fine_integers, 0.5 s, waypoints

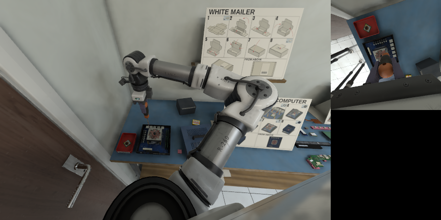R 654 -36 240, 1 -2 -100, 92 -38 1, 31. Base. Head -16 45. Camera 248 -23 619, 68 -20 -71, -28 -96 0
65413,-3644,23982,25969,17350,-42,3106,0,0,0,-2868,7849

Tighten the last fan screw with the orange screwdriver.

65501,-3941,23777,31321,86,40,2147,-3,-4,0,-2855,7848
